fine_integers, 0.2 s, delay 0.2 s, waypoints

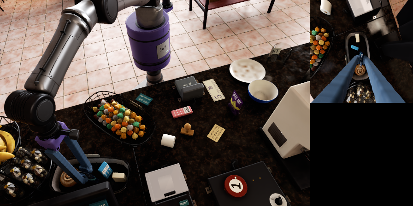R 511 -876 1034, 5 -8 -100, 49 -87 9, 13. Camera 957 -818 1847, -46 38 -80, 72 69 -9
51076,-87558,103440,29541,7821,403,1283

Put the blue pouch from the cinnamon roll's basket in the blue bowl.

51139,-87379,111300,29584,8020,314,858
